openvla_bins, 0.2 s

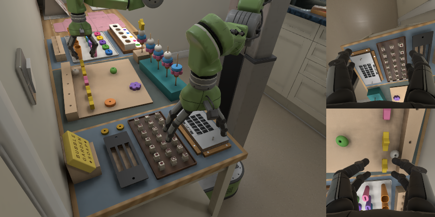R -362 -250 1045, -6 80 59, -92 19 -36, 51, tips 18 -33 146, 18 34 146, -18 34 146, -18 -34 147. L 85 58 607, -2 77 64, -99 8 -13, 126, tips 18 74 147, 18 -74 147, -18 -74 147, -18 74 147. Base. Camera 576, 2 -77 -64

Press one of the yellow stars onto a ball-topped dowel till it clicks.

115 128 135 128 129 130 104 128 128 128 128 128 128 128 128 128 128 128 128 128 128 128 128 128 128 255 128 128 128 128 128 128 128 128 128 128 128 128 128 128 128
